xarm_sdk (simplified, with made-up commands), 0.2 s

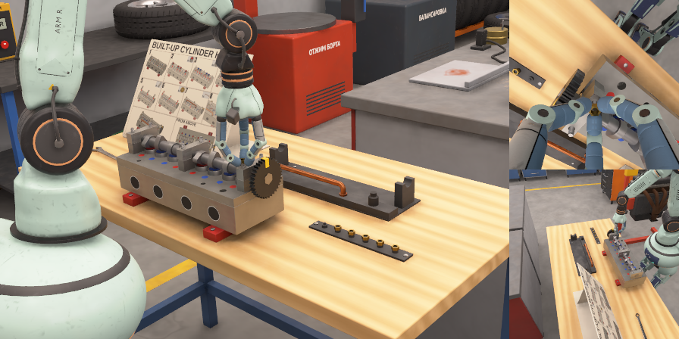R 251 -197 169, 0 0 -100, 9 100 0, 9, tips 0 -12 147, 11 6 146, -11 7 146. Base. Camera -793 -885 655, 78 50 -38, 51 -86 -6
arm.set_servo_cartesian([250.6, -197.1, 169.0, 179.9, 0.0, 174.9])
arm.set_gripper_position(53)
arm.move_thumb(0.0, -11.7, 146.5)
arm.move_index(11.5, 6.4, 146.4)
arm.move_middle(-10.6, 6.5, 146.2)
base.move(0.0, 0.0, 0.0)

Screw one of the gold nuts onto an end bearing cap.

arm.set_servo_cartesian([250.6, -197.2, 164.0, 179.9, 0.0, 174.4])
arm.set_gripper_position(0)
arm.move_thumb(0.0, -6.8, 144.4)
arm.move_index(5.4, 2.7, 143.5)
arm.move_middle(-4.6, 3.1, 143.1)
